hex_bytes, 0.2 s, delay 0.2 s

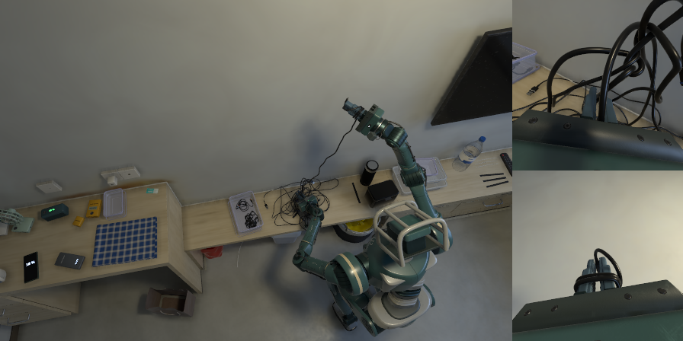R 270 988 838, -79 -22 57, 27 -96 0, 9. L 127 1871 918, -48 31 82, 86 0 51, 7. Base. Camera 1998, -6 86 50, 100 7 0

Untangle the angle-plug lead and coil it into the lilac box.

8068117FE800800800FFF800800800800800800FFD800800800
